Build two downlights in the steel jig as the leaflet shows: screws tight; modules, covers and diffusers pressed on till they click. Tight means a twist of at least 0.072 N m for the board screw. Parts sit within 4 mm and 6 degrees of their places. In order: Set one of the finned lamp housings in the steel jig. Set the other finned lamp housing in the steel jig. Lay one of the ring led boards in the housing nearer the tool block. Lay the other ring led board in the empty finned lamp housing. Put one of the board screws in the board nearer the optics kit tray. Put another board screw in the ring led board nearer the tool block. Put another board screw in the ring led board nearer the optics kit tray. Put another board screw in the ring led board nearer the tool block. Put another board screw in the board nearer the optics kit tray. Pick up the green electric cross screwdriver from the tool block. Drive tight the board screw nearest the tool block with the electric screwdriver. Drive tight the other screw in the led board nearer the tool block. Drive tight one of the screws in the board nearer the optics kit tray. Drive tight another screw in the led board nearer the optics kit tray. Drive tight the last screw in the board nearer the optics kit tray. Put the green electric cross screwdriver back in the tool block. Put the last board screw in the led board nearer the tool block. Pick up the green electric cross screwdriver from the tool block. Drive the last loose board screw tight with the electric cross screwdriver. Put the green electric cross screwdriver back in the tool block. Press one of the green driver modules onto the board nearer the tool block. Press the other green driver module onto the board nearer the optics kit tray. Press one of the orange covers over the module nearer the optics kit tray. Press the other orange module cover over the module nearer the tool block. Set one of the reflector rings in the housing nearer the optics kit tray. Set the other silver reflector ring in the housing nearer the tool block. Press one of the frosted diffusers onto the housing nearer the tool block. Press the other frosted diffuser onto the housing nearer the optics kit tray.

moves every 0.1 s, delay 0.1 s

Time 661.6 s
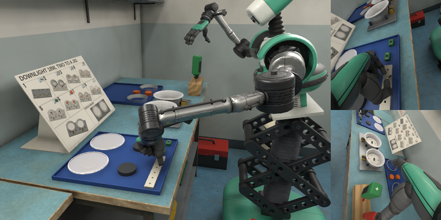C521 R548541610500600499428500431096t515463606i521629607m504631608r487631604l469624584e621550647 L494607417516598506524502403005t517468607i518439608m506457574r490460566l479461559e569547405

L499500500502491491500
L499500500502492492500
L499500500501494493500
L500501500501495495500
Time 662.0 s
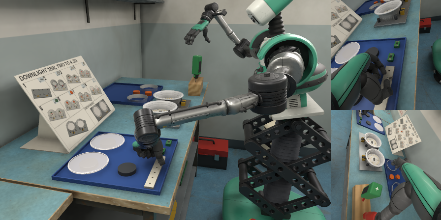C521 R548541610500600499428500431096t515463606i521629607m504631608r487631604l469624584e621550647 L494607418528595513538501407005t517468607i518439608m506457574r490460566l479461559e565548407

L500504501501497497500
L501507500
L500505500
L500502500
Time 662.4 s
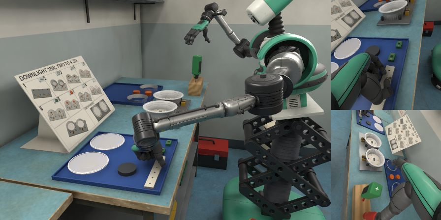C521 R548541610500600499428500431096t515463606i521629607m504631608r487631604l469624584e621550647 L494608418532593516542500409005t517468607i518439608m506457574r490460566l479461559e564549408

hold
hold
L501500500
L502500500
L502501500
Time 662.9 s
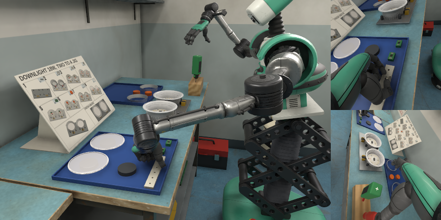C521 R548541610500600499428500431096t515463606i521629607m504631608r487631604l469624584e621550647 L494609418532593515542500409005t517468607i518439608m506457574r490460566l479461559e564549408

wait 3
L500500500
hold
hold
L500500500t500495500i500505500
hold
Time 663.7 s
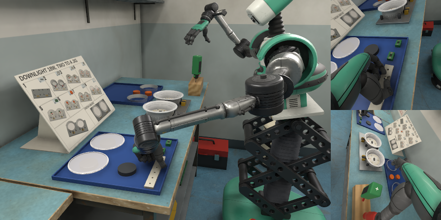C521 R548541610500600499428500431096t515463606i521629607m504631608r487631604l469624584e621550647 L494609418532593515542500409005t517468607i518439608m506457574r490460566l479461559e564550407

Li501505500
Li501505500
Lt500503499i500501499
Lt500500498i500503498m500500499r500500499l500499499
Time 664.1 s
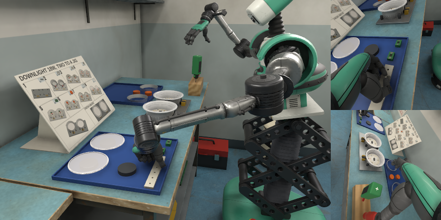C521 R548541610500600499428500431096t515463606i521629607m504631608r487631604l469624584e621550647 L494609418532593515542500409000t518464607i519443609m506457574r490460566l479461559e564550407

Lm500500497r500500497l501500497
Lt501497499i501503499
Lm500500497r500500497l501500497
Li500503499m500500497r500500497l500500498
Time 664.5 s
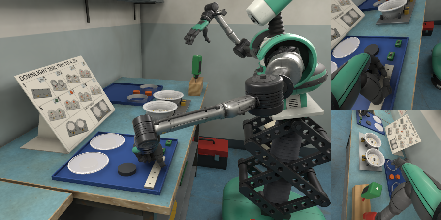C521 R548541610500600499428500431096t515463606i521629607m504631608r487631604l469624584e621550647 L494609418532593515542500409000t518465605i519445607m507457571r490460563l479461557e564550407

Lt500497499i500503499m500500497l500499498
Lt500498500i500502500m500500497r500499498
L500499499i500502499m500499498l500499499
L500497499m500499500
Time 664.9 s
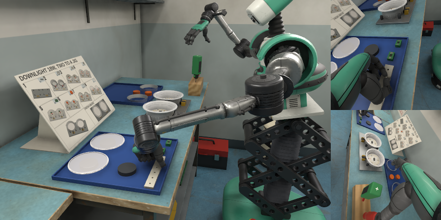C521 R548541610500600499428500431096t515463606i521629607m504631608r487631604l469624584e621550647 L494609418532593515542500409000t518464606i519446608m507457568r491460561l479460555e564550407

L500497500r499499500
L500496500
L500496500
L501496500
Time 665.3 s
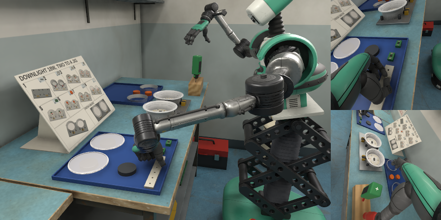C521 R548541610500600499428500431096t515463606i521629607m504631608r487631604l469624584e621550647 L494609418532593515542500409000t518465606i519445608m507456568r490459560l479460554e564549407

hold
L500499500
hold
hold
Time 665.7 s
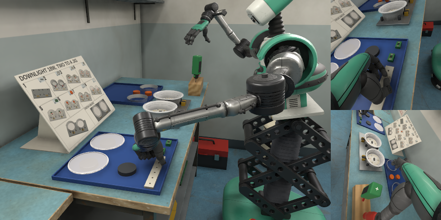C521 R548541610500600499428500431096t515463606i521629607m504631608r487631604l469624584e621550647 L494607418532593515542500409000t518465606i519445608m507456568r490459560l479460554e565549407

L500497500499500502500
L501495500498500505500
L501495500496501510500
L501497500494501514500
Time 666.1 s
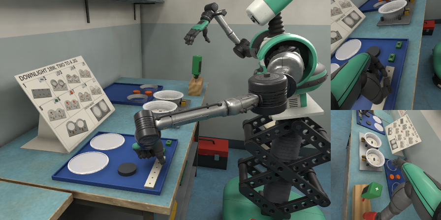C521 R548541610500600499428500431096t515463606i521629607m504631608r487631604l469624584e621550647 L494607418529595514542500409000t518465606i519445608m507456568r490459560l479460554e567548406

L502498501493501516500
L502498501493501518500
L502498501493502519500
L502498500493502519500
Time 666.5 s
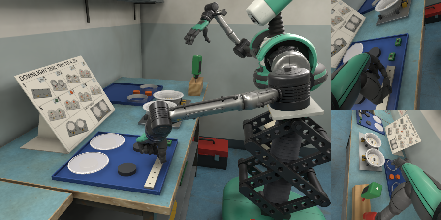C521 R548541610500600499428500431096t515463606i521629607m504631608r487631604l469624584e621550647 L494606418508600504541501409000t518465606i519445608m507456568r490459560l479460554e578543400

L502499500493502518500
L501499500493501518500e526491493
L501499501493501518500
L501499501493502518500
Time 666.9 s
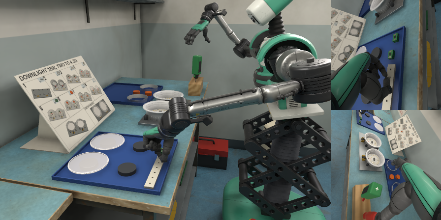C521 R548541610500600499428500431096t515463606i521629607m504631608r487631604l469624584e621550647 L494605418485599495538501408000t518465606i519445608m507456568r490459560l479460554e589537396

L502501500493502517500
L501500500494501515500
L501500500495501513500
L501500500496501511500
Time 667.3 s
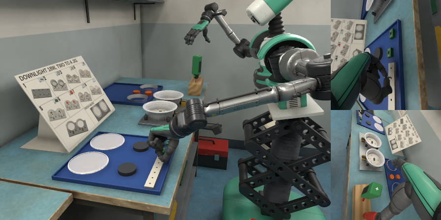C521 R548541610500600499428500431096t515463606i521629607m504631608r487631604l469624584e621550647 L493605417458589484536500407000t518465606i519445608m507456568r490459560l479460554e598534395

L501500500496501509500
L501500500497501507500
L500501500498501506500
L500503501
